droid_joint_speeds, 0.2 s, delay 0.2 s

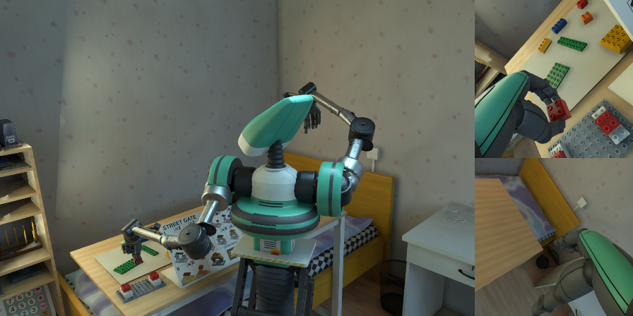R joints 124 17 -82 71 -97 94 -127, 528 -21 587, 0 0 -100, 100 0 0, 96, tips 15 -12 123, 21 106 124, 4 106 125, -13 107 122, -28 104 102. L joints -62 -6 78 111 80 -55 -32, -77 600 118, 1 -2 -100, -70 -72 0, 26, tips 15 -27 124, 23 -68 125, 6 -68 125, -10 -43 56, -22 -42 51. Torso joints 356. Base. Camera -1277 -361 971, 89 35 -27, 36 -93 -4

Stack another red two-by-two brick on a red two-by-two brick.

[-0.01, 0.01, 0.00, 0.01, 0.00, 0.00, 0.00, 0.00, 0.000, 0.000, 0.000, 0.000, 0.000, 0.000, 0.000, 0.000, 0.000, 0.000, 0.000, 0.000, 0.000, 0.000, 0.000, -0.01, -0.03, -0.10, -0.40, 0.19, 0.24, -0.20, 0.88, 0.000, 0.000, 0.000, 0.000, 0.000, 0.000, 0.000, 0.000, 0.000, 0.000, 0.000, 0.000, 0.000, 0.000, 0.000, 0.003, 0.000, 0.000, 0.00]
